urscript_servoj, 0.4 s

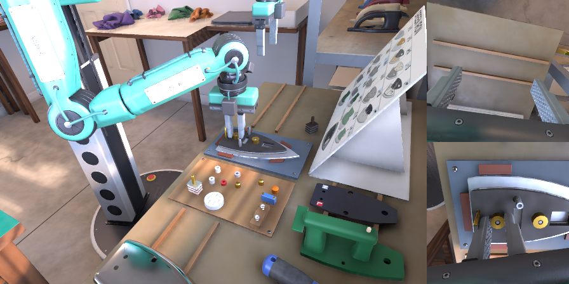R joints 1 9 -16 109 8 -107 118, 440 -195 843, 0 -1 -100, 99 -16 0, 18. L joints 82 23 -105 102 -101 74 -118, 516 44 987, -1 0 -100, 33 94 0, 91. Torso joints 802. Base. Camera 527 -794 1254, -20 79 -58, 98 17 -11
servoj([0.0103, 0.1486, -0.2739, 1.8954, 0.1448, -1.8616, 2.0535]) # right
rq_move(213) # right
servoj([1.4286, 0.4085, -1.8329, 1.7824, -1.7671, 1.2937, -2.0578]) # left
rq_move(44) # left
set_torso([0.802])
set_base([0.000, 0.000, 0.0000])

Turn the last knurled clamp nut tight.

servoj([0.0127, 0.1504, -0.2760, 1.8960, 0.1478, -1.8652, 2.0478]) # right
rq_move(178) # right
servoj([1.4281, 0.4083, -1.8329, 1.7804, -1.7665, 1.2933, -2.0596]) # left
